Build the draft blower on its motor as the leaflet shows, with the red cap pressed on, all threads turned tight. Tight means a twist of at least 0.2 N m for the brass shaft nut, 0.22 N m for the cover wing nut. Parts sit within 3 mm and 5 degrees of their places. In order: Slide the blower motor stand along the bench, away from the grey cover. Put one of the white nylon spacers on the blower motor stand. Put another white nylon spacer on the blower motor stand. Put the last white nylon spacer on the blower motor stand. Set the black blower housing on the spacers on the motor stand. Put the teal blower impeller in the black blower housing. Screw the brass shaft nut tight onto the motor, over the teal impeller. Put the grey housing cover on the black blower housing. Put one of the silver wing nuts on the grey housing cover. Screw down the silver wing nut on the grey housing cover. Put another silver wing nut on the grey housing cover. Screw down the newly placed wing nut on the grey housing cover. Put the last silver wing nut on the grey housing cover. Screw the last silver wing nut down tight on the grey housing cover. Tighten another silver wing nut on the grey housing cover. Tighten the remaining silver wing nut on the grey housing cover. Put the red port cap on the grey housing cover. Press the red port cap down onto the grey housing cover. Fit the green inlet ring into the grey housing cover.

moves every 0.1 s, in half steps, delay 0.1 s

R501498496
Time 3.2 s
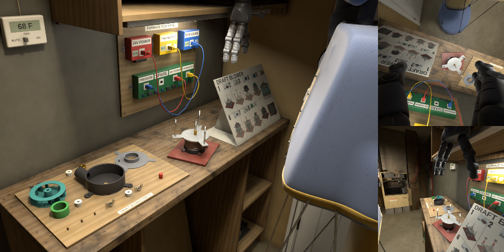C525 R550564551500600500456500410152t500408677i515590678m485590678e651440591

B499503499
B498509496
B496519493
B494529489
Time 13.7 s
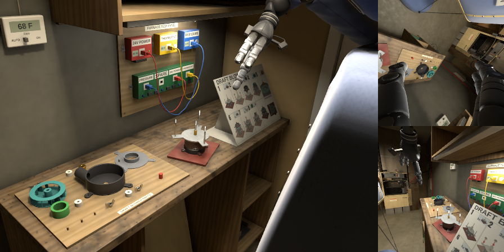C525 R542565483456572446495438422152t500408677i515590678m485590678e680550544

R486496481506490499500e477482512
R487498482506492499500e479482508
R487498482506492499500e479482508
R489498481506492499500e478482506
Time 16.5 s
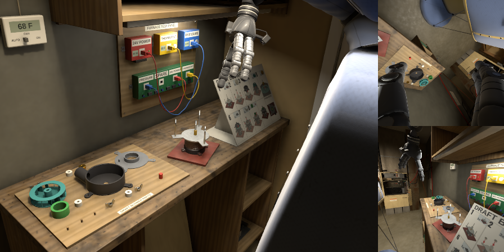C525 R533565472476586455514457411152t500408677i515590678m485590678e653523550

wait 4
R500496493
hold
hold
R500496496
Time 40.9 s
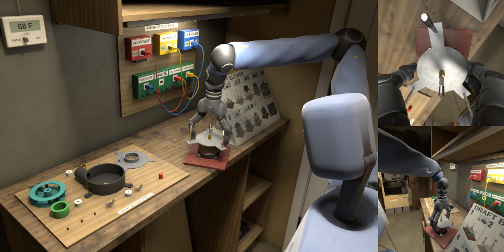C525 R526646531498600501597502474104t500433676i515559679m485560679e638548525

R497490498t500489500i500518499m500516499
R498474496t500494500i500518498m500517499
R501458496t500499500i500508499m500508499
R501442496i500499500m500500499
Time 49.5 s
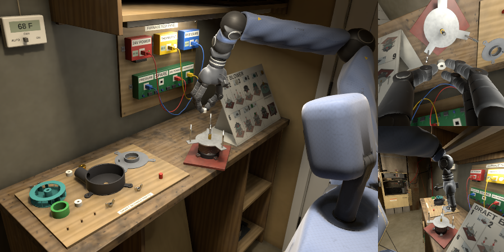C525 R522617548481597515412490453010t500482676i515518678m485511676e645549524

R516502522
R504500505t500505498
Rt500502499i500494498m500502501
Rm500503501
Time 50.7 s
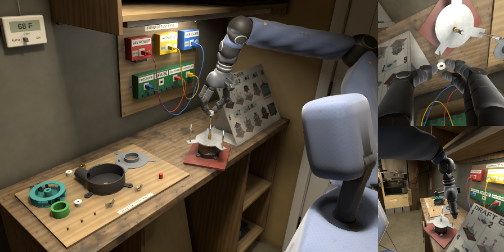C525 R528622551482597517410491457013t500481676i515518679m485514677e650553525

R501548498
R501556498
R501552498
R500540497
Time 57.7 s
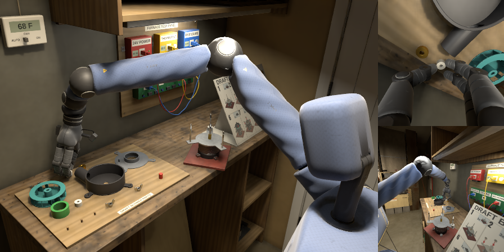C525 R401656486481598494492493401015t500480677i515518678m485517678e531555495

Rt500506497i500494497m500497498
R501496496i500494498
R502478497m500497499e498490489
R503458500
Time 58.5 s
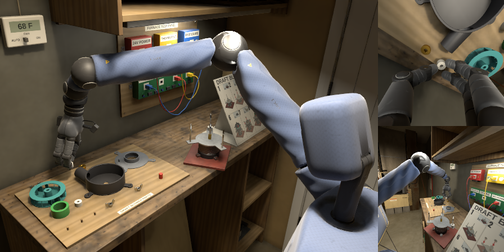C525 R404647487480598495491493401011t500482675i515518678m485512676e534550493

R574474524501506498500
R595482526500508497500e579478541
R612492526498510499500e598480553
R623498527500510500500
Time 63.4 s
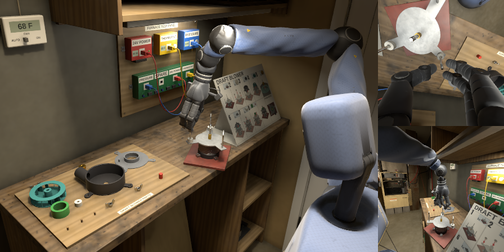C525 R507625523480598502458493410016t500479676i515520678m485515676e634546524

R479474468501494498500m500504501
R460486442502488497500t500499500m500502501
R443496415503482495500e436470479
R432504399503476495500e423466474
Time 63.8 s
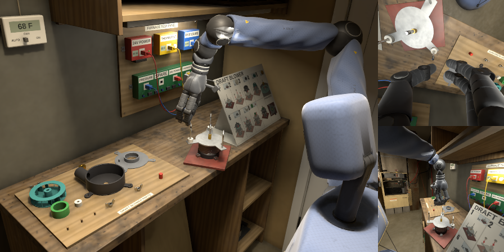C525 R502618517481598501462494408021t500478676i515521678m485521677e629541520

R427512396505472493500e414472475
R427518399505468493500e407478475
R425524402503466495500e405482474
R425528405503464495500e402486472
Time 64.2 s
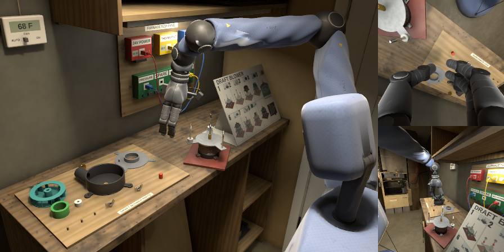C525 R487621496486599502481499402022t500477676i515521678m485521678e609534513

R423534408503462495500e397490468
R420536413502462494500e394496466
R419538417502462494500e390500461
R414540421502462494500e390504458
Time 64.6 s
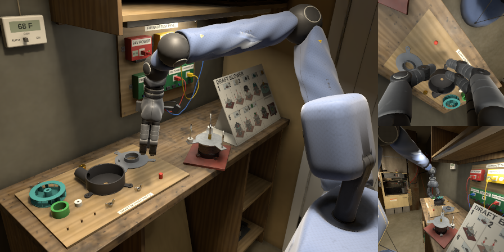C525 R471628476491600501509502400022t500477676i515521678m485521678e586530504

R410540426502464494500e386508453
R406540428501464496500e387514449
R402538435501468496500e389518442
R400534441500470497500e392522438
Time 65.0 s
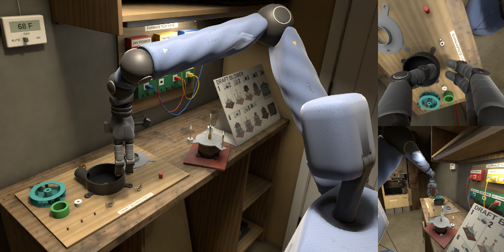C525 R451638461496600501536502407022t500477676i515521678m485521678e561531492

R401528449500474497500
R407522455501478498500
R421514466500484500500
R444506475500492500500
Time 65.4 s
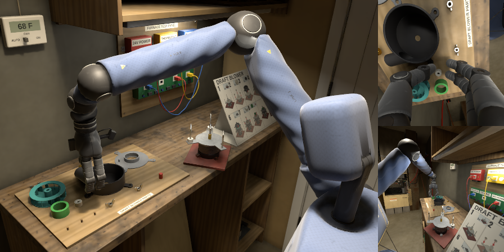C525 R430644449500600500554500416022t500477676i515521678m485521678e539535477

R473500490500496503500
R492498494
hold
hold
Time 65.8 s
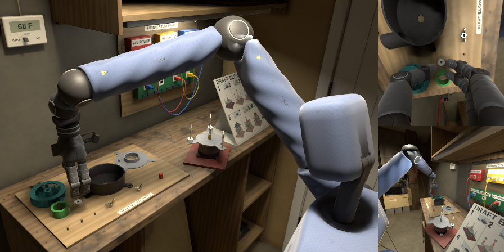C525 R423646446500600500557500418022t500477676i515521678m485521678e532537472

R500498500
hold
hold
R501498498
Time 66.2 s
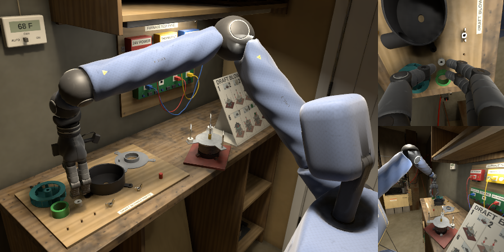C525 R422646446500600500557500418022t500477676i515521678m485521678e533537472

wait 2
R501498498
hold
R500506500
R498522499
R498534499
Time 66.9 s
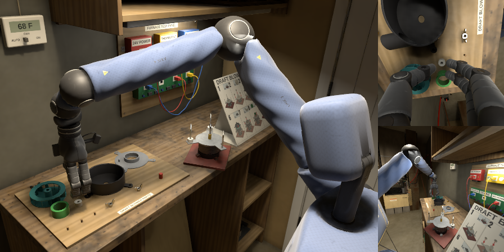C525 R423647447499600500557501418022t500477676i515521678m485521678e533538473

R501538498e484518508
R501536498
R500528497500500500500
R501518498
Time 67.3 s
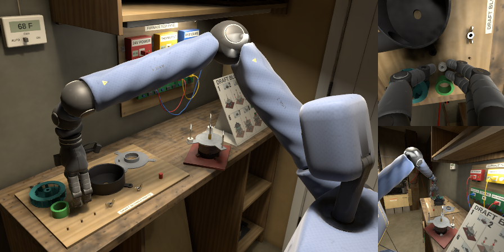C525 R422655447500600500557500418022t500477676i515521678m485521678e530541475

hold
hold
R501498496
hold
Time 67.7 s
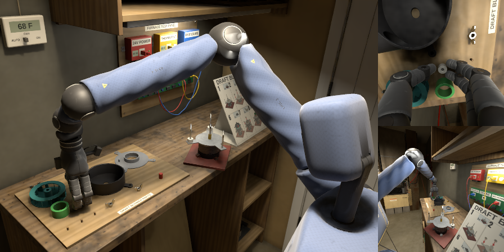C525 R423657447500600500557500418022t500477676i515521678m485521678e530542476

hold
hold
R500498497
hold
R501498496
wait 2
Rt500503500i500497500m500497500
Rt500504500i500496500m500496500
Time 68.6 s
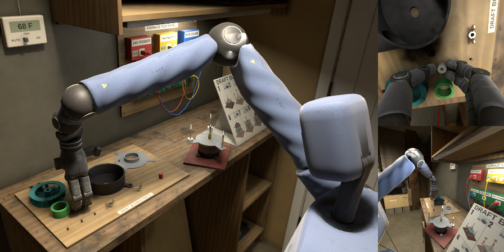C525 R423657447500600500557500418021t500477676i515521678m485521678e530542476

Rm500496500
Rt500504500i500496500m500496500
Rt500504500i500496500m500496500
Rt500499500i500496500m500501500
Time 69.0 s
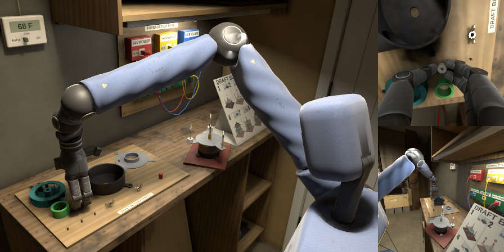C525 R423657447500600500557500418013t500481676i515517678m485517678e530542476

Ri500496500m500501500
Rt500503499i500499500m500497499
Rt500507499i500498499m500495499
Rt500507498m500494498
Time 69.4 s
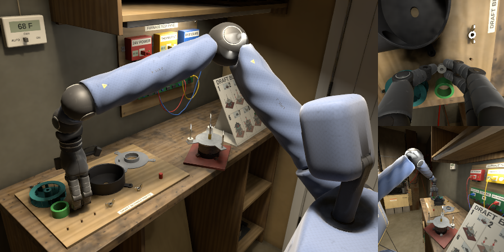C525 R423657447500600500557500418012t500481676i515514678m485517678e530542476

R500496497i500497498
R501482498m500494498
R507466497
R526456499500502500500t500505498i500497499
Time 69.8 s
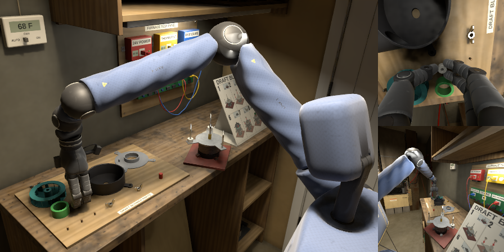C525 R423655447500600500557500418010t500483676i515514677m485517678e530542476

R549452503500504500500
R577450513500506500500m500493498
R599448524500506500500t500506498e587460540
R610448535501508498500i500496499e599460544
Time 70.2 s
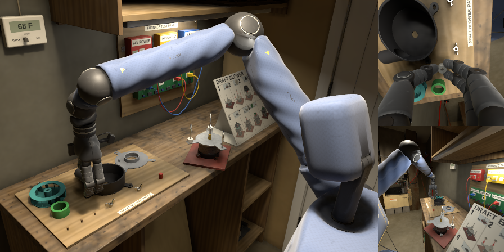C525 R435645449499600500554501416010t500483676i515514677m485517678e540536480

R610450542500508497500t500507498m500492498e602468546
R608456548500510497500e604478547
R608458555500510497500e607482547
R608460562500510497500m500492497e607484542
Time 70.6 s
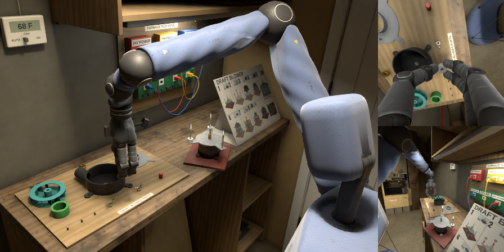C525 R459635459499600501549501413009t500483676i515513677m485517679e564528490

R604462565500512497500e606488537
R603466569500512497500e606492534
R602468571500512497500e605496528
R600470574501512498500
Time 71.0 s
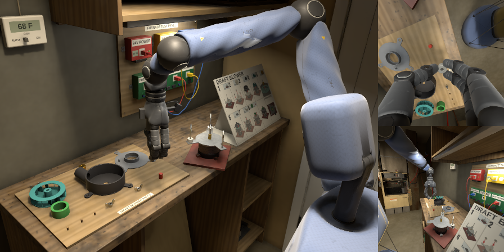C525 R482627474499600500541500409009t500483676i515513677m485516678e589526499

R598472575502512497500
R597474577502512497500e597504515
R598476575501510498500e599506512
R601478575501510498500e601512511
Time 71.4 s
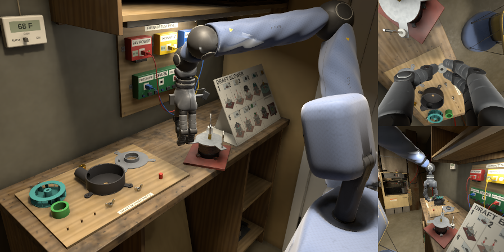C525 R503622490499600500533500406009t500483676i515513677m485516678e612527505

R603482576500510497500e595516509
R601486572501508496500e590518508
R595490563502506497500e584520506
R577494548e566518503
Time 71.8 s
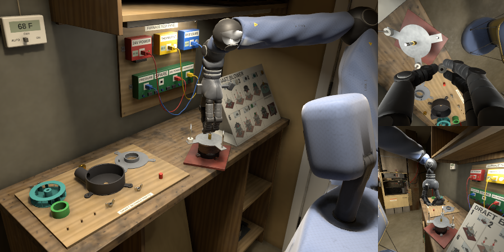C525 R525619506499600499527500404009t500483676i515513677m485516678e635530507

R554496531502502497500e543514501
R525496513502502497500e520506500
R508498503e504500501
Re500498500
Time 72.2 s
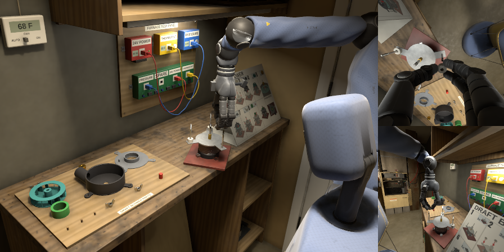C525 R534619512499600500526500403009t500483676i515513677m485516678e645534508

hold
R502498497
R511502498
R522508501
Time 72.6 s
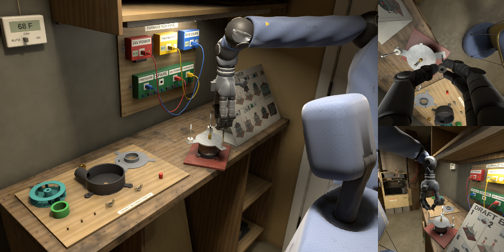C525 R535619513500600500526500403009t500483676i515513677m485516678e645533507

R519512501
R508514499
R501516498
R500520497i500498499
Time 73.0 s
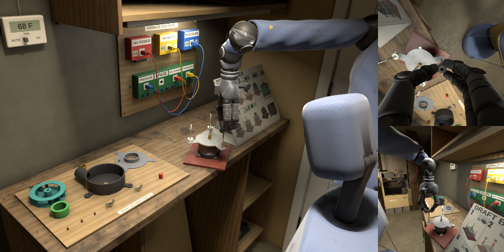C525 R538622513500600500526500403009t500483676i515513677m485516678e648535509

R501534498
R501548498e504526525
R500556497e503526527
R500552497e503526527
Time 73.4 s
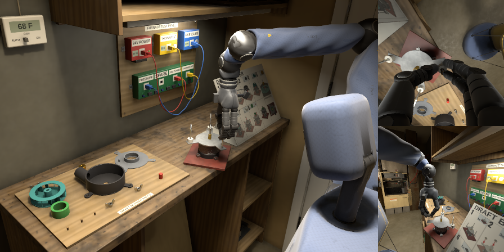C525 R538631513500600500526500403009t500483676i515513677m485516678e648539513

R500540497e504524525
R501526496e504518518
R501512496e506510509
hold
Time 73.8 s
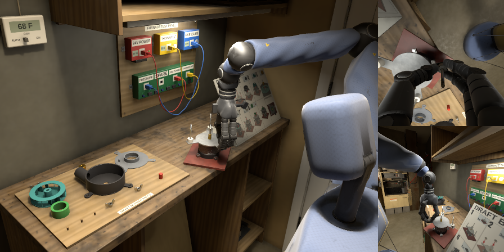C525 R538639513500600500526500403009t500483676i515513677m485516678e648542517

hold
R501496498t500504499i500499500m500496499
R501492498t500501500i500500501m500500501
R500472497t500499500i500502500m500501500
R500450497t500497500i500503500m500502500
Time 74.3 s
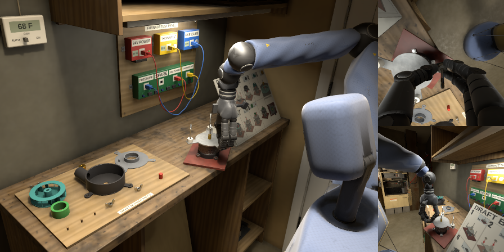C525 R538639513500600500526500403011t500482677i515514678m485517679e648543517

R501428496t500496499i500504499m500503499e505474472
R501418496t500492499i500509500m500508499e504468466
R498430496t500485500i500517500m500515499e499472470
R492450494500498500500t500478501i500523501m500521500e494480478
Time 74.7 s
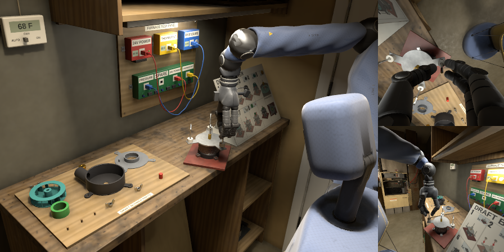C525 R538625513500600500526500403019t500478676i515518677m485521678e649537511

R474466481500490500500t500475500i500527500m500525500e477480484
R456476466501482498500t500473500i500528500m500527500e459476485
R439484454501474498500t500473500i500529500m500528500e443474486
R432490451500470500500t500472500i500528500m500528500e439476489
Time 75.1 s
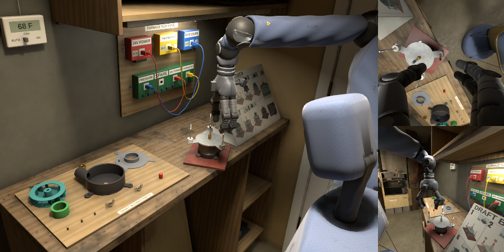C525 R533618510500600500532500405075t500450677i515547678m485547678e643531506

R431496453498466499500t500478500i500525500m500525500e437480492
R432500454498462499500t500484499m500516499e437486492
R433506457499460502500t500491499m500508499e439490493
R433510459499458502500e440492494
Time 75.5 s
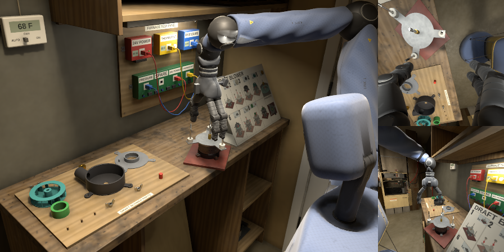C525 R518617500502600500555499417136t500421677i515579679m485579679e628526502

R434514462499456502500e438492497
R434518462499456502500t500501500e436496496
R434522465497456500500t500501500e434506507
R436524469497456500500e431522524
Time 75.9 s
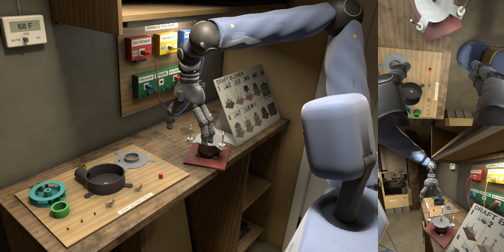C525 R503620492502600500579498439142t500416676i515581678m485581678e614523499

R435528473499454502500e432522523
R437532475499454502500
R437532475499454502500
R437532477499454502500
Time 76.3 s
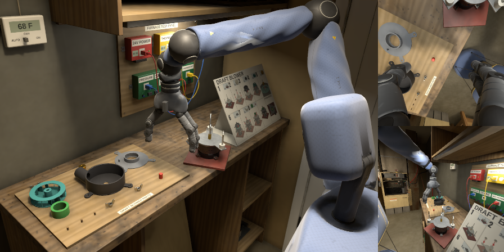C525 R489627486503600499595497469141t500417676i515581678m485581678e598525501

R435534481497454500500
R434534482497456500500
R434536482499456502500e431506483
R433532484499456502500
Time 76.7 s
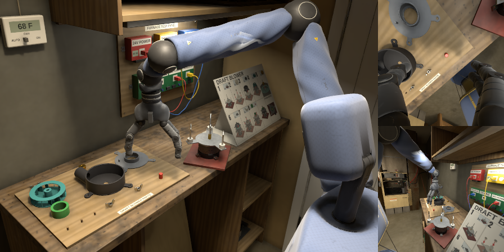C525 R475635482504600499600496503141t500417676i515581678m485581678e582527498

R430524484499458502500
R427520485499462502500
R427514482499464502500
R427506482499468502500
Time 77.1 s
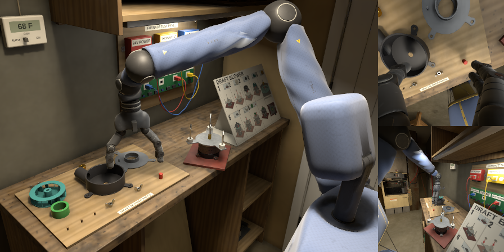C525 R460641480505600498594496535141t500417676i515581678m485581678e567528492

R430498482499470502500
R432494481499474502500
R440490481500480503500
R453488483500486503500
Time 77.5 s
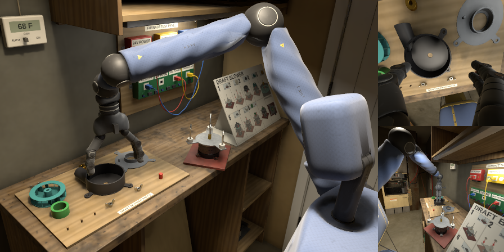C525 R444642476505600498583497555141t500417676i515581678m485581678e553529483

R475490490
R493496495500498500500
hold
hold
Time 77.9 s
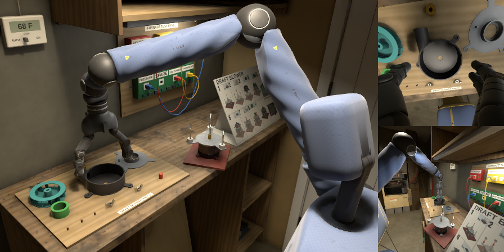C525 R437640474505600498579497561141t500417676i515581678m485581678e548530478

R500514497500502500500
R497532498500504500500
R496542499
R498542499
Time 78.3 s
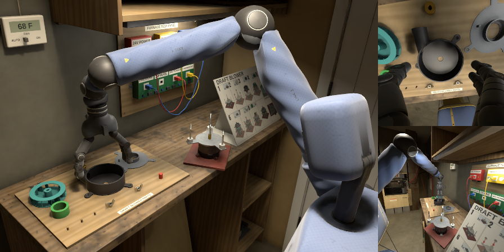C525 R437644474505600498580497560141t500417676i515581678m485581678e546532480

R500536497
R500528497
R500514497
hold
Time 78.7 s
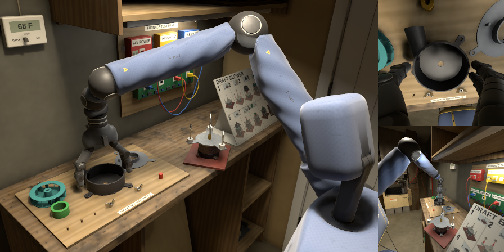C525 R437652474505600498580497559141t500417676i515581678m485581678e544535484

hold
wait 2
Rt500509500i500493500m500492500
Rt500512500i500489500m500488500
Rt500511500i500489500m500488500
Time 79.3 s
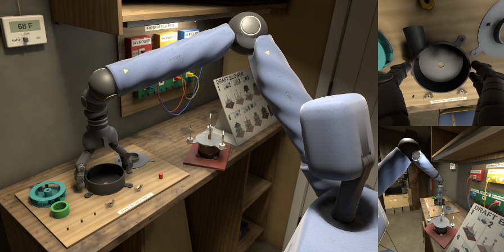C525 R437653474505600498580497559138t500419677i515579679m485579678e544536484

Rt500507500i500491500m500495500
Rt500499502i500498501m500497501
Rt500512504i500490502m500488502
Rt500525503i500481502m500478502
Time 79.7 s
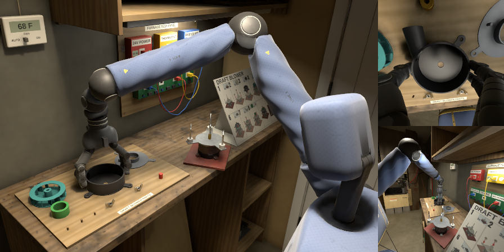C525 R437653474505600498580497559122t500426676i515571678m485571678e544536484

Rt500531501i500478501m500476501
R502492497t500533499i500475500m500474500
R502476497500502500500m500473500
R506464492502504501500e509486484
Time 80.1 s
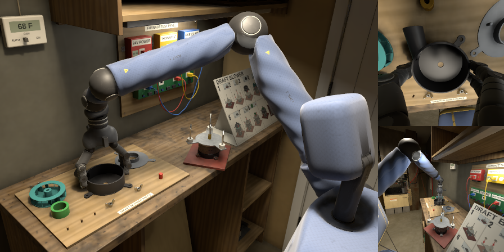C525 R437652474505600498580497559119t500428678i515569679m485569679e544535484

R514462480502510501500e515482486
R530464465501518498500
R551466453501526498500
R564468448502534501500
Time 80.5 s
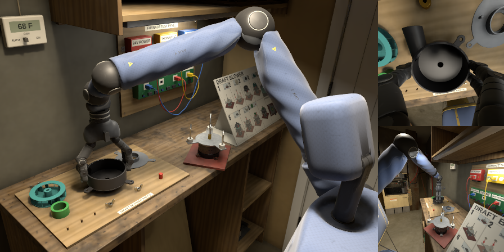C525 R440646471504600498585497553119t500427677i515569679m485569679e549531482

R571468452502536501500
R570468464501538498500
R570470471501540498500
R570470481500542500500
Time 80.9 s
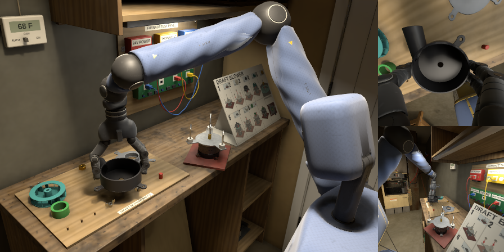C525 R455639462503600499596498529119t500427677i515569679m485569678e561528488

R571468490500542500500e561494529
R570466498501544498500e561492524
R568466504501546498500e560496526
R567466513501546498500e562500530
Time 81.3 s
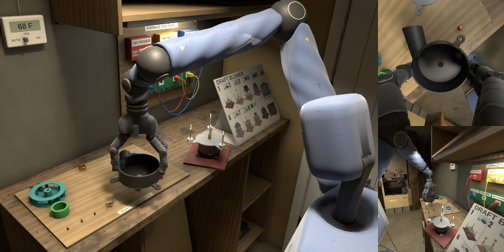C525 R470633460501600499600499497119t500427677i515569679m485569678e575526495

R566464521500548500500e568502529
R565464527500550500500e569502527
R566464532501552498500e569504524
R563464540501554498500e569504524
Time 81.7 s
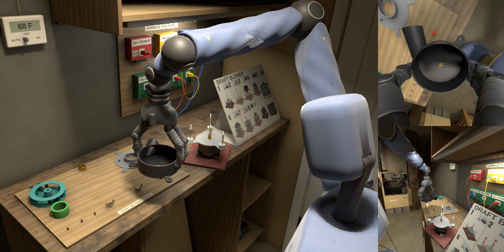C525 R484626464500600499592500461119t500427677i515569679m485569678e591527501

R562466547500556500500e570506523
R560466553500558500500e577496506
R559466559500560500500e579488490
R555466561501558498500e570494496
